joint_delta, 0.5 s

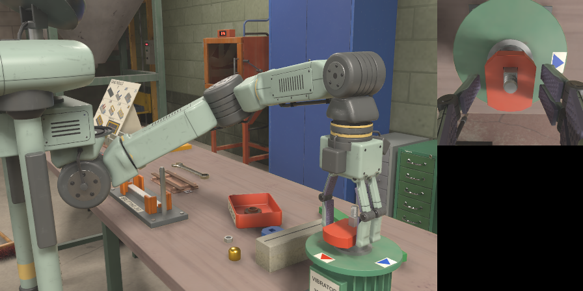R joints 19 116 86 75 66 100 -98, 506 -495 168, 0 0 -100, 1 -100 0, 72. Torso joints 620. Base. Camera -36 -959 469, 52 82 -23, 84 -54 -2

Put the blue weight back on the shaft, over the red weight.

R519534485440481547526504 B500500500
